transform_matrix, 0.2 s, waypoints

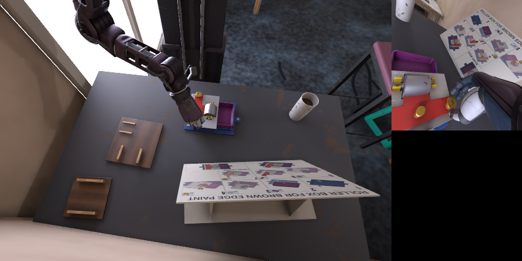R 253 51 69, 0 1 -100, 72 69 0, 23, tips 7 21 104, 22 57 105, 5 56 104, -9 36 47, -18 36 42. Base. Camera 575 107 694, -41 -7 -91, -14 99 -1
matrix: -0.691 0.723 0.000 0.253 0.723 0.691 0.007 0.051 0.005 0.005 -1.000 0.069; gripper: 0.023; thumb: 0.007 0.021 0.104; index: 0.022 0.057 0.105; middle: 0.005 0.056 0.104; ring: -0.009 0.036 0.047; little: -0.018 0.036 0.042
base: 0.000 0.000 0.000

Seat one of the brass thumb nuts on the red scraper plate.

matrix: -0.691 0.723 0.000 0.252 0.723 0.691 0.005 0.051 0.003 0.004 -1.000 0.080; gripper: 0.030; thumb: 0.011 0.018 0.104; index: 0.020 0.060 0.105; middle: 0.005 0.060 0.105; ring: -0.009 0.034 0.052; little: -0.018 0.035 0.045
